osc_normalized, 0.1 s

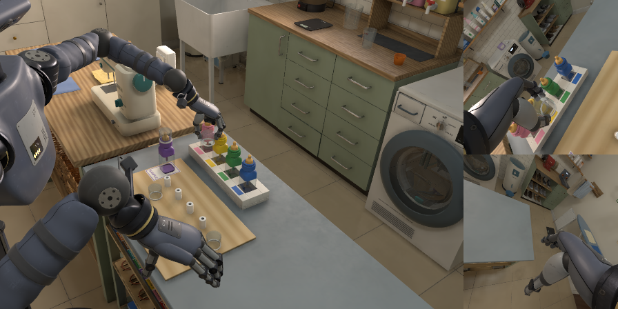R 474 -385 378, 0 0 -100, 100 0 0, 96, tips 15 -12 123, 21 106 124, 4 106 125, -13 107 122, -28 104 102. L 538 349 192, 0 0 -100, -100 -4 0, 38, tips 15 -19 124, 24 -73 125, 6 -72 125, -10 -42 56, -22 -42 51. Base. Camera 507 -902 987, 7 82 -57, 100 -6 4

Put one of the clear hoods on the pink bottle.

[0.000, 0.000, 0.000, 0.000, 0.000, 0.000, -1.00, 0.000, 0.000, 0.000, 0.000, 0.000, 0.000, 0.000, 0.000, 0.000, 0.000, 0.000, 0.000, 0.000, 0.000, 0.000, -0.003, 0.129, 0.066, 0.002, 0.004, 0.043, 0.50, 0.000, 0.000, 0.000, 0.000, 0.000, 0.000, 0.000, 0.000, 0.000, 0.000, 0.000, 0.000, 0.000, 0.000, 0.000, 0.000, 0.000, 0.000]
